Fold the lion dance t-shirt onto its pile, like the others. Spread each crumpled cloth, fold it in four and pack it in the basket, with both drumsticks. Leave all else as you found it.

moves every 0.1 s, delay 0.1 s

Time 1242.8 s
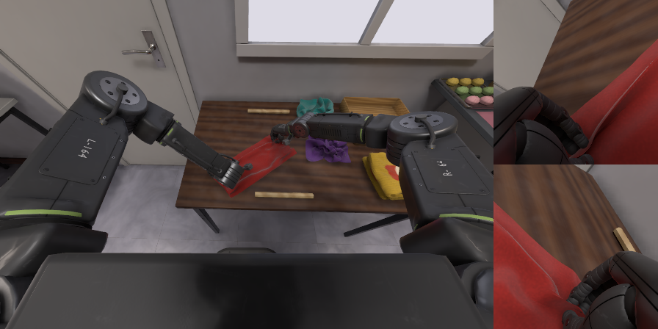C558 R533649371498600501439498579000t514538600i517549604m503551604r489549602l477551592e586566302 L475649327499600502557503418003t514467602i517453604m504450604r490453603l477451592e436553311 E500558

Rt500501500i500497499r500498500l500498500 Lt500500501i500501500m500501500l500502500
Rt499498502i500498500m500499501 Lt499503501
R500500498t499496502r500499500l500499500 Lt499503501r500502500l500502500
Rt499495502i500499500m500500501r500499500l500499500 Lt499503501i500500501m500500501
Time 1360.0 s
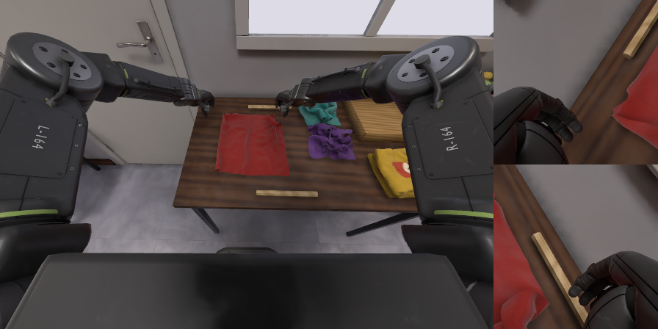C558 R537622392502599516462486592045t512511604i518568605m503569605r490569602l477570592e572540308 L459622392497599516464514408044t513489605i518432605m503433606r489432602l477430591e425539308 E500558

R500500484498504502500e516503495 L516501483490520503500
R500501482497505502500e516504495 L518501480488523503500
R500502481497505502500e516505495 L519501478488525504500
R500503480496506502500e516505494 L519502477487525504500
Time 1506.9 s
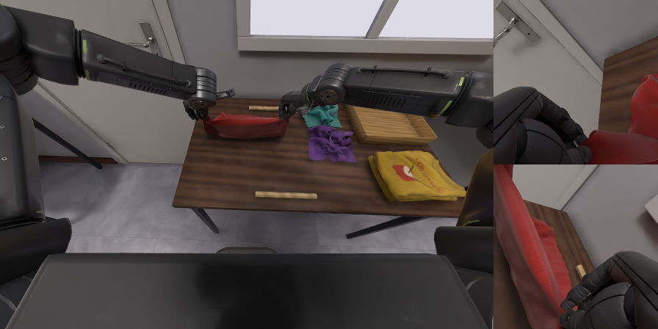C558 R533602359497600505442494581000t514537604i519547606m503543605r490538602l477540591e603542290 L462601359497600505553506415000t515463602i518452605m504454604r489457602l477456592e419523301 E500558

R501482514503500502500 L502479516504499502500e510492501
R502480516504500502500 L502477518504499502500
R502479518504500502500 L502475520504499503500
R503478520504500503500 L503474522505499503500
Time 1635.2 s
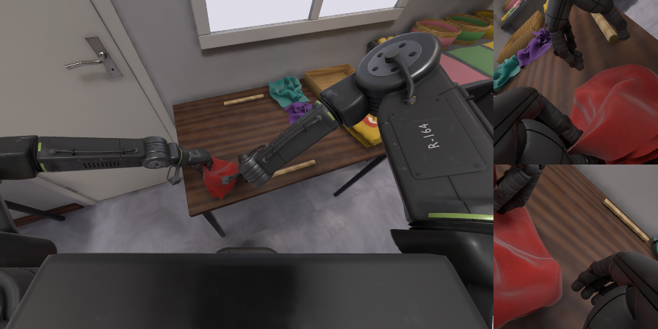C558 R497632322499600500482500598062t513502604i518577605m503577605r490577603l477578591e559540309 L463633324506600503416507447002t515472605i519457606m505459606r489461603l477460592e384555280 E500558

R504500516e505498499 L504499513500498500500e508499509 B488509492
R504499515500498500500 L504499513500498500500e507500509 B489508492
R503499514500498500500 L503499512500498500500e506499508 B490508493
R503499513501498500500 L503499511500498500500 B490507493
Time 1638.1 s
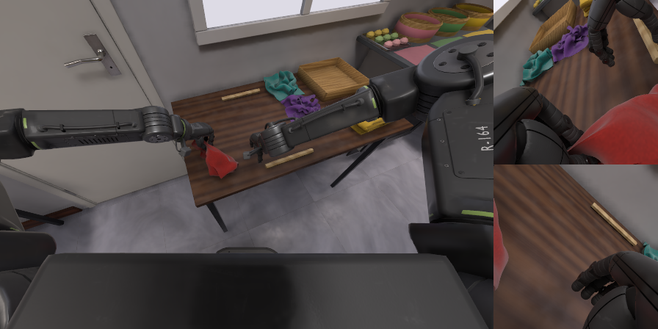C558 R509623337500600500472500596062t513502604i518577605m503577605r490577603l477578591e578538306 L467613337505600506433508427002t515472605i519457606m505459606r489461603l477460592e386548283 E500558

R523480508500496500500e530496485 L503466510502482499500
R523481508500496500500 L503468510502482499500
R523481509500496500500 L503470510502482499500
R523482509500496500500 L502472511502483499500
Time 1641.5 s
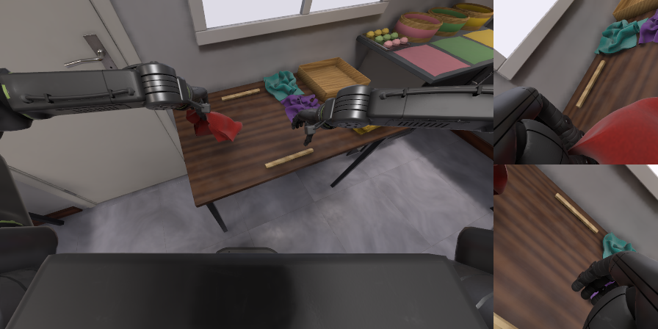C558 R544601338500600501471499596062t513502604i518577605m503577605r490577603l477578591e612535279 L468589348502599514480514403002t514473605i519458606m507459606r489460603l477460592e392540289 E500558

hold
R502499498
hold
hold
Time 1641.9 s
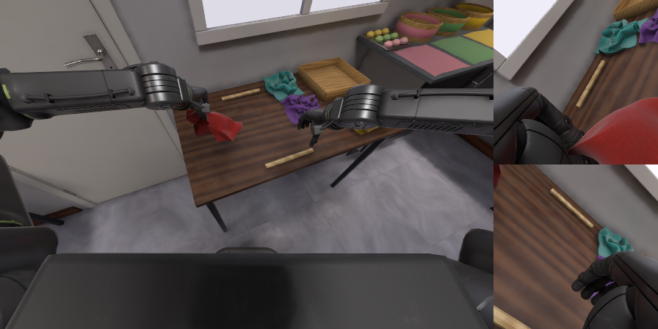C558 R546600337501600500473500596062t513502604i518577605m503577605r490577603l477578591e615535275 L468589348502599514481514403002t514473605i519458606m507459606r489460603l477460592e392540289 E500558

hold
B504494506
B510485517
B518473529
R503502502499500501500 B525464540
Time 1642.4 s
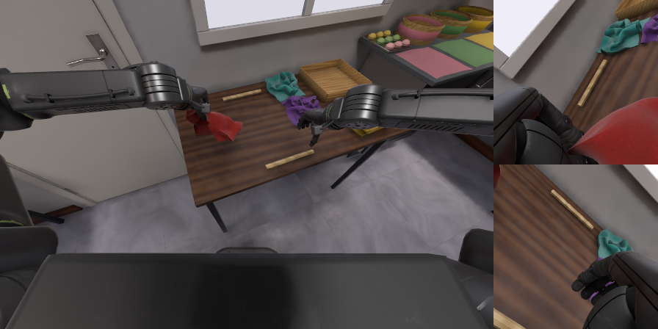C558 R547599337501600501473500596062t513502604i518577605m503577605r490577603l477578591e616535276 L468589349503599514481515403002t514473605i519458606m507459606r489460603l477460592e394540290 E500558

R504501501 B531455549
Lt502472488 B535450556
R500499499 Li497516493 B538446560
B539445562
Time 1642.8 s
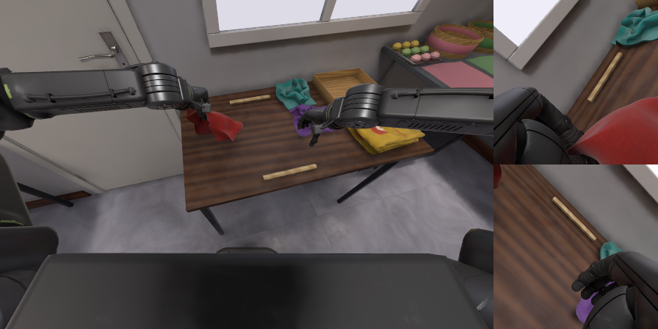C558 R547600337500600500473500596062t513502604i518577605m503577605r490577603l477578591e616535280 L468589349502599514480514403002t514473605i519458606m507459606r489460603l477460592e394540289 E500558

B539446561
B536450557
B532456550
B525463541
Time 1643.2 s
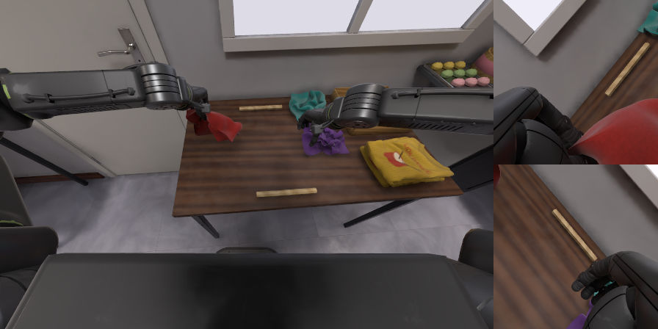C558 R546600337500600499473500596062t513502604i518577605m503577605r490577603l477578591e614535275 L467589348502599514480514403002t514473605i518458605m507459606r489460603l477460592e391540289 E500558

B518473530
B511484518
hold
hold
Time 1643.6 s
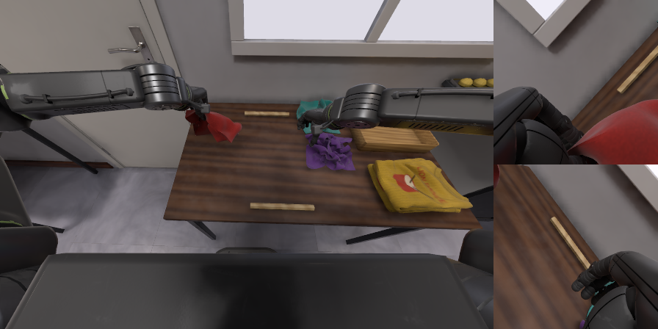C558 R546600336500600499473500596062t513502604i518577605m503577605r490577603l477578591e613535275 L467589348502599514481514403002t513473605i518458605m507459606r489460603l477460592e391540288 E500558

hold
hold
hold
hold
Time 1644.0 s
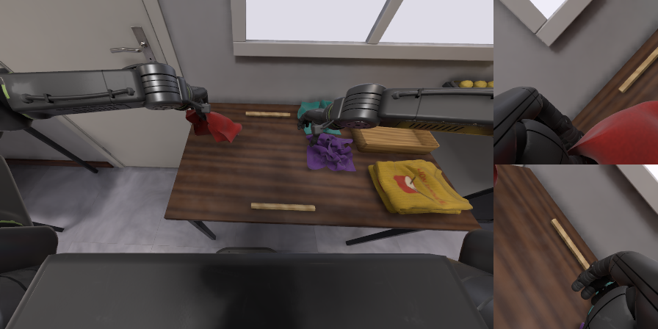C558 R546600337500600500473500596062t513502604i518577605m503577605r490577603l477578591e615535275 L468589348503599514481514403002t513473605i518458605m507459606r489460603l477460592e393540289 E500558

hold
hold
hold
B500498500
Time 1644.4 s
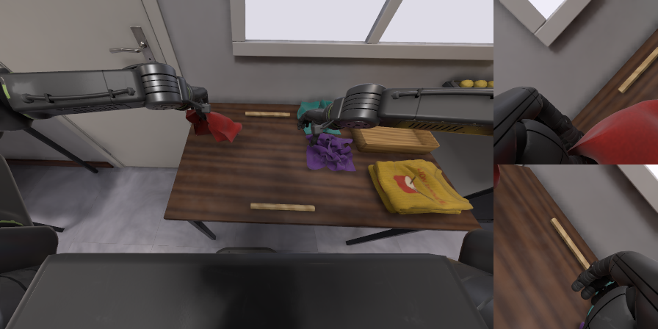C558 R546600337500600500473500596062t513502604i518577605m503577605r490577603l477578591e615535275 L468589348502599514480514403002t513473605i518458605m507459606r489460603l477460592e392540289 E500558

B500493500
B501485500
B501476500
B501468500
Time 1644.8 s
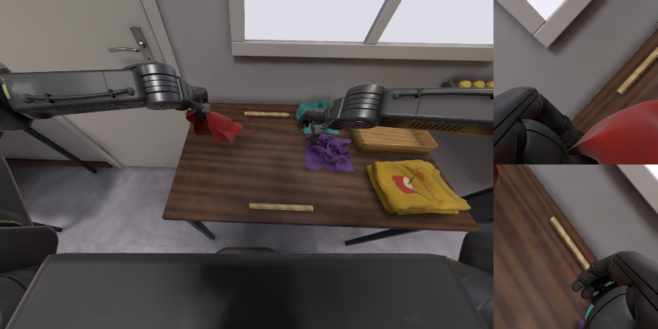C558 R547600337501600500473500596062t513502604i518577605m503577605r490577603l477578591e616535275 L468589348503599514481514403002t513473605i518458605m507459606r489460603l477460592e393540289 E500558

B501462500
B502455500
B502449499
B502443499
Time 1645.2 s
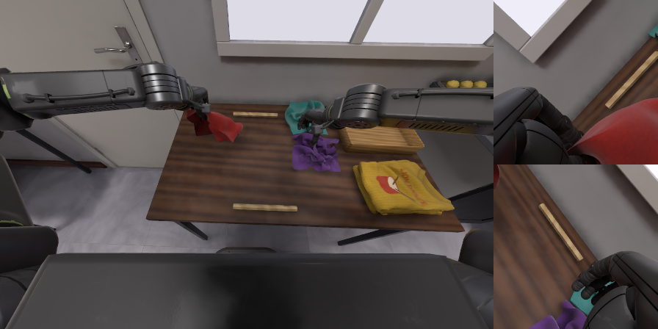C558 R547600337500600500473500596062t513502604i518577605m503577605r490577603l477578591e615535275 L468589348503599514480514403002t513473605i518458605m507459606r489460603l477460592e393540289 E500558

B502439500
B503434500
B503431500
B503428499
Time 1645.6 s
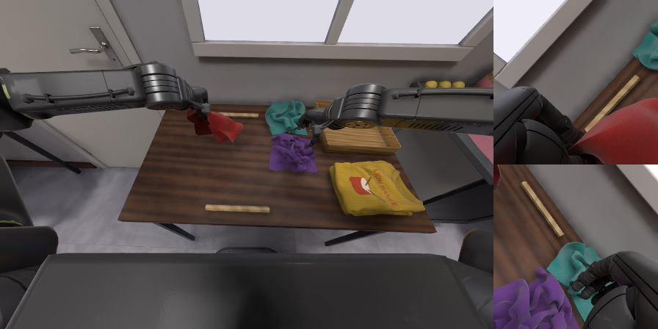C558 R546600337500600500473500596062t513502604i518577605m503577605r490577603l477578591e615535275 L468589348503599514480514403002t513473605i518458605m507459606r489460603l477460592e392540289 E500558

B503427500
B503426500
B502427500
B502428499
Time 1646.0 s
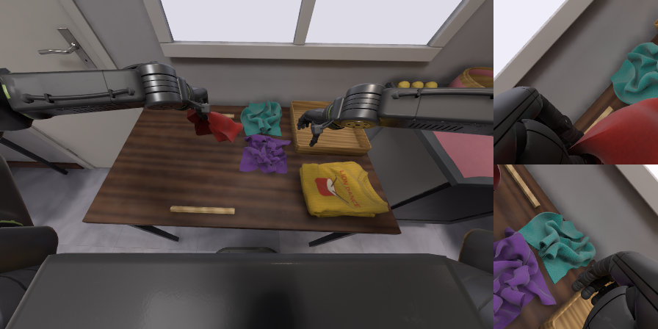C558 R546600337500600500473500596062t513502604i518577605m503577605r490577603l477578591e615535275 L468589348502599514481514403002t513473605i518458605m507459606r489460603l477460592e392540289 E500558

B503430499
B503432500
B502436500
B502441500
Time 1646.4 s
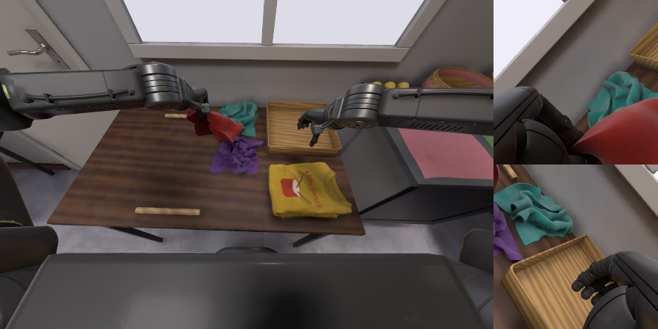C558 R546600337500600500473500596062t513502604i518577605m503577605r490577603l477578591e618535276 L467589348502599514481514403002t513473605i518458605m507459606r489460603l477460592e395540289 E500558

B502447499
B502452499
B502458500
B501465500
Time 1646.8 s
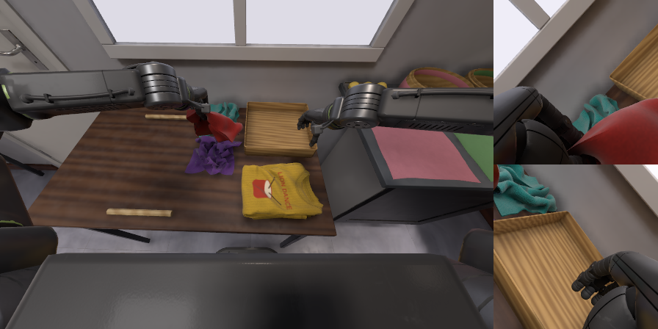C558 R546600337500600500473500596062t513502604i518577605m503577605r490577603l477578591e614535275 L467589348502599514480514403002t513473605i518458605m507459606r489460603l477460592e391540289 E500558

B501473500
B501481500
B501489500
hold
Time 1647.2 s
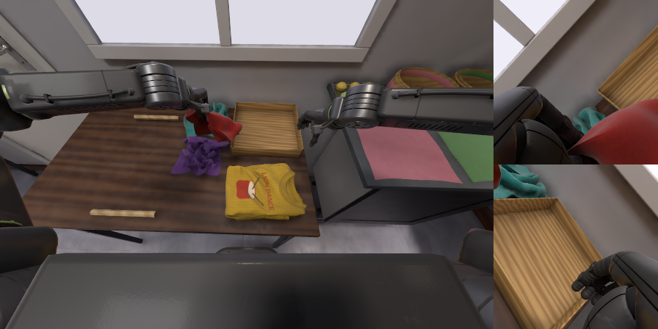C558 R546600337500600500473500596062t513502604i518577605m503577605r490577603l477578591e614535276 L467589348502599514481514403002t513473605i518458605m507459606r489460603l477460592e391540289 E500558

hold
hold
hold
hold
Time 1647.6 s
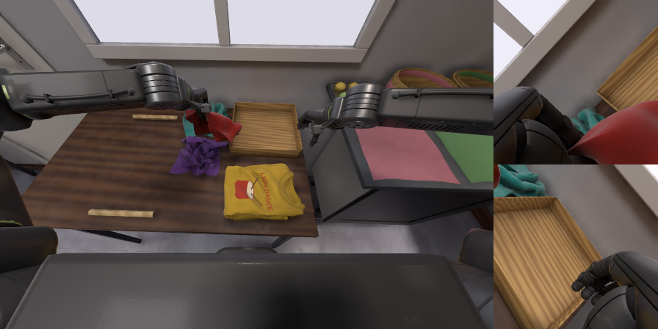C558 R546600337500600500473500596062t513502604i518577605m503577605r490577603l477578591e615535275 L468589348502599514481514403002t513473605i518458605m507459606r489460603l477460592e392540289 E500558

hold
hold
hold
hold
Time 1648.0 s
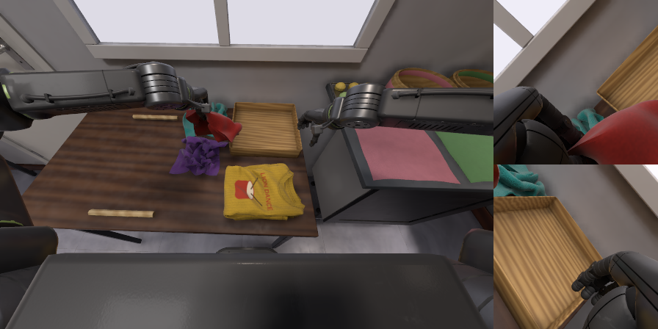C558 R546600337500600500473500596062t513502604i518577605m503577605r490577603l477578591e615535275 L468589348502599514480514403002t513473605i518458605m507459606r489460603l477460592e392540289 E500558

hold
hold
hold
hold
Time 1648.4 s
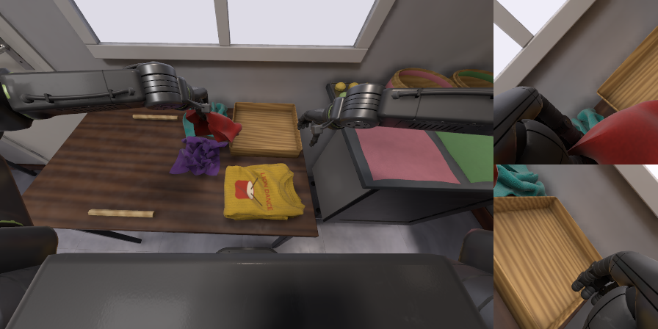C558 R546600337500600500473500596062t513502604i518577605m503577605r490577603l477578591e615535275 L468589348502599514480514403002t513473605i518458605m507459606r489460603l477460592e392540289 E500558

hold
hold
L505499503
R501500498 L511499507501500500500
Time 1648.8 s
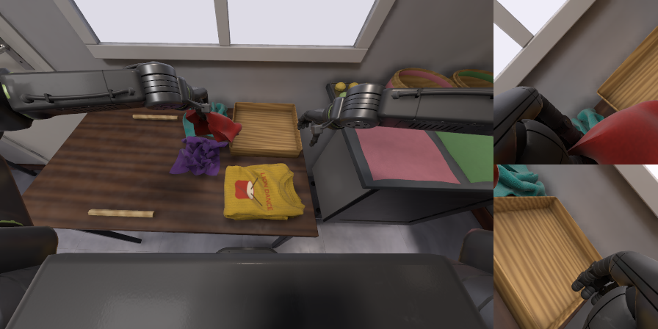C558 R546600337500600500473500596062t513502604i518577605m503577605r490577603l477578591e615535275 L468589348502599514481514403002t513473605i518458605m507459606r489460603l477460592e392540289 E500558

R503500498501500500500 L517500511
R504500498 L521500514502500499500
R504500498 L524501516503501499500
R504500497501500501500 L526501518
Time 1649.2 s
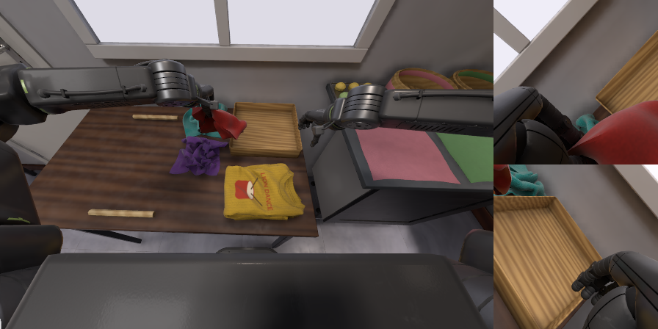C558 R547600336500600500473500596062t513502604i518577605m503577605r490577603l477578591e615536275 L472589352503599515481515403002t513473605i518458605m507459606r489460603l477460592e396540293 E500558

R504499497502500501500 L528502520504501499500
R505500497 L530502522504501499500
R505500497 L532503523505501499500e532503521
R505500497502500500500 L533503524505501499500e533503520
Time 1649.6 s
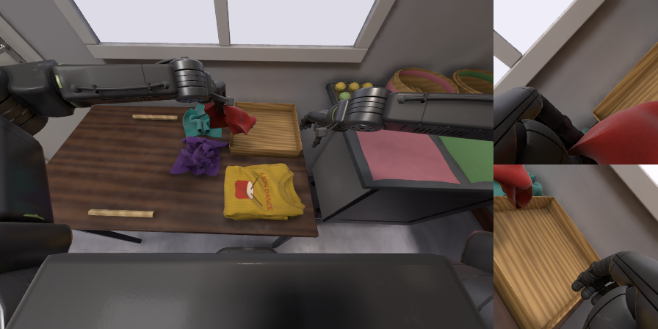C558 R548600336499600502473498596062t513502604i518577605m503577605r490577603l477578591e616537273 L481590358504598518480518404002t513473605i518458605m507459606r489460603l477460592e403541298 E500558

R505500497 L534504525505502499500e534503519
R505500497502500501500 L535505526506502499500
R506500497e505508493 L536506527507502498500
R506500497502500501500e506511492 L537508528507502498500
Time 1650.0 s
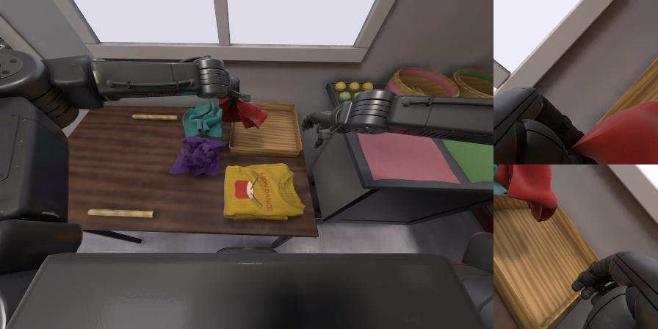C558 R550600335499600503473496596062t513502604i518577605m503577605r490577603l477578591e618537271 L491591366505597522478523405002t513473605i518458605m507459606r489460603l477460592e413541304 E500558

R506500497 L538511529508503498500
R506500497502499500500 L538514529508503498500
R505500497502499500500 L537517528509503498500
R505500497 L534519527509503497500
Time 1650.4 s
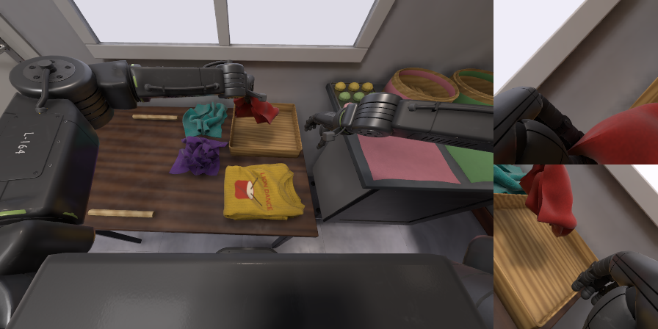C558 R552600335498600505473495596062t513502604i518577605m503577605r490577603l477578591e620540268 L503594376507595529476530408002t513473605i518458605m507459606r489460603l477460592e424545309 E500558

R505500497502499501500 L530521524508503497500
R505500498 L525523521507502498500
R505500498502499501500 L519526518507501498500e528523503
R505500498502499500500 L515529516
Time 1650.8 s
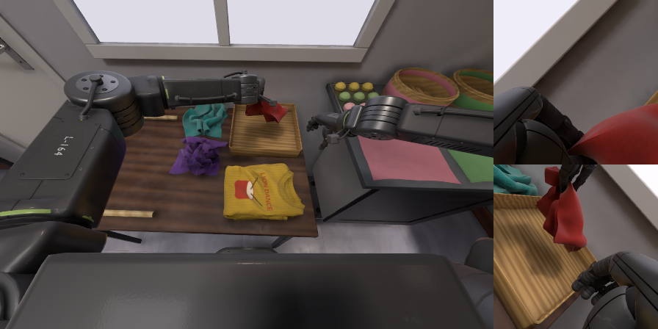C558 R553601334498600507472493596062t513502604i518577605m503577605r490577603l477578591e621542265 L512600383510593535475536410002t514473605i518458605m507459606r489460603l477460592e435552311 E500558

R504500497 L511532513505500499500
R504500497502499500500 L508534510504500499500
R503500497 L505534507
R503500498501499500500 L502531504
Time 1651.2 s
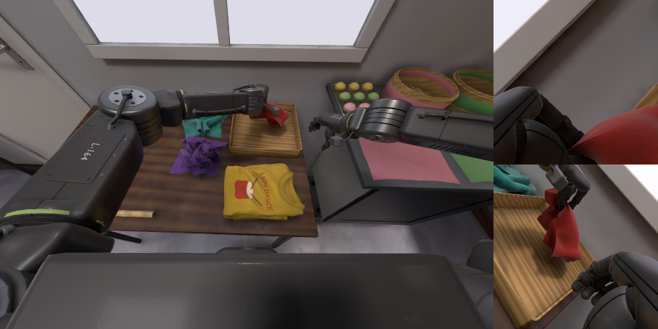C558 R555601334497600509471491595062t513502604i518577605m503577605r490577603l477578591e622543263 L517611388511591540475541412002t514473605i518458605m507459606r489460603l477460592e442559312 E500558

R502500498501499500500 L501527501
R502500498 L499523500
R501500498501499500500 L499516499
hold
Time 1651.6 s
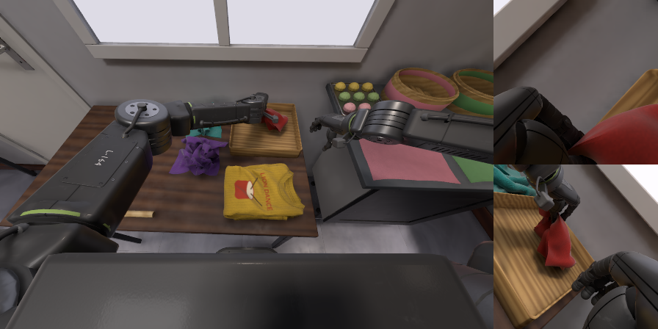C558 R556601334497599510470490595062t513502604i518577605m503577605r490577603l477578591e623544261 L517619389511591540475542413002t514473605i518458605m507459606r489460603l477460592e445566311 E500558

R500499499
hold
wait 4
R498499499 L498499499
hold
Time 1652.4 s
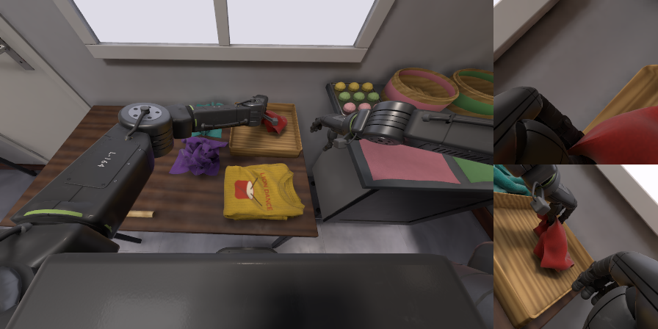C558 R557601334497599510469489595062t513502604i518577605m503577605r490577603l477578591e623544261 L517621389511591541475542413002t514473605i518458605m507459606r489460603l477460592e446568310 E500558

hold
R498499499
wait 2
L499499495501500500500e499499500
L500500492502500499500e498500500
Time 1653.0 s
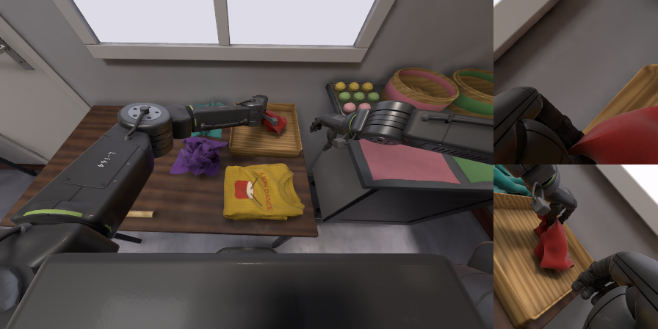C558 R556601334497599510469489595062t513502604i518577605m503577605r490577603l477578591e623544261 L517621389511591541475542413002t514473605i518458605m507459606r489460603l477460592e446568310 E500558

L501501488
L502503485
L502504483
L503505481499500500500
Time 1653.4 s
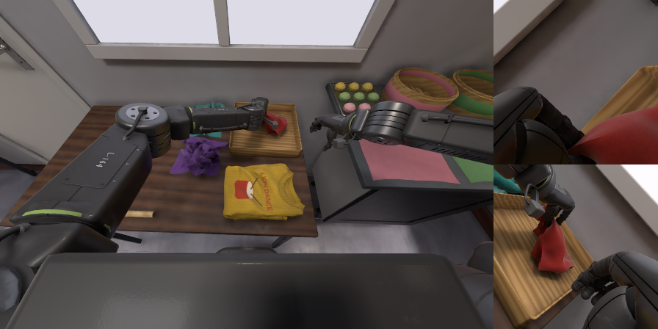C558 R556601334497599510469489595062t513502604i518577605m503577605r490577603l477578591e623544261 L518622386512590542475544414002t514473605i518458605m507459606r489460603l477460592e444568310 E500558

L503506480496500501500
L503506480493500502500
L502506482492500502500
L501506484491501502500
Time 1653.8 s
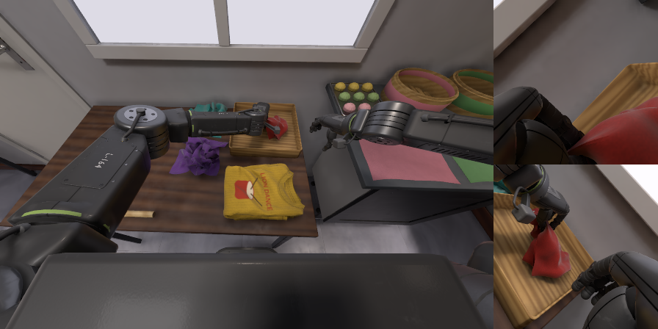C558 R556601334497599510469489595062t513502604i518577605m503577605r490577603l477578591e623544261 L519624380511592539475540412002t514473605i518458605m507459606r489460603l477460592e443569310 E500558

L500505487491500503500
L499505488491500503500e504492502
L500504490491500503500
L500504491491500502500
